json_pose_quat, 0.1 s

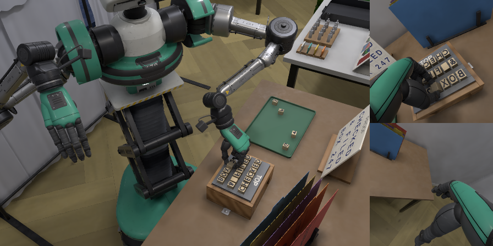R 351 -302 366, 1 0 -100, 100 0 1, 96, tips 15 -12 123, 21 106 124, 4 106 125, -13 107 122, -28 104 102. L 443 106 104, 0 -15 -99, -88 -46 7, 7, tips 16 -31 124, 16 -61 125, 7 -45 62, -10 -42 56, -22 -42 51. Base. Camera 983 -316 954, -64 31 -70, 48 88 -5
{"right": {"position": [0.351, -0.302, 0.366], "rotation": [0.002, 0.708, 0.706, 0.002], "gripper": 0.096, "thumb": [0.015, -0.012, 0.123], "index": [0.021, 0.106, 0.124], "middle": [0.004, 0.106, 0.125], "ring": [-0.013, 0.107, 0.122], "little": [-0.028, 0.104, 0.102]}, "left": {"position": [0.443, 0.106, 0.104], "rotation": [0.066, 0.854, -0.514, 0.041], "gripper": 0.007, "thumb": [0.016, -0.031, 0.124], "index": [0.016, -0.061, 0.125], "middle": [0.007, -0.045, 0.062], "ring": [-0.010, -0.042, 0.056], "little": [-0.022, -0.042, 0.051]}, "base": [0.000, 0.000, 0.000]}

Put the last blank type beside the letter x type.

{"right": {"position": [0.352, -0.302, 0.366], "rotation": [0.002, 0.708, 0.706, 0.001]}, "left": {"position": [0.443, 0.104, 0.102], "rotation": [0.018, 0.856, -0.516, 0.019], "gripper": 0.000, "thumb": [0.017, -0.045, 0.120], "index": [0.018, -0.049, 0.121], "ring": [-0.011, -0.042, 0.057]}}
